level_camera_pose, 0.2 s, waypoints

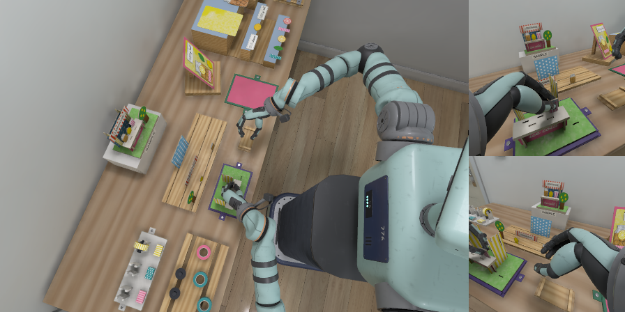R 47 845 323, -19 77 -61, -95 0 30, 21, tips 13 23 104, 18 56 105, 3 56 105. L 1 893 160, 9 78 61, 96 11 -27, 0, tips 12 -35 105, 17 -46 106, 3 -46 105. Base. Camera 1809, 0 96 28, 100 0 0
R512711331481577439405500530021t500500500i500500500m500500500 L500723290509578561596511473000t500500500i500500500m500500500 B500500500

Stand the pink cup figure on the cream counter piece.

L500723290509578561596511473003t500502500i500498500m500497500
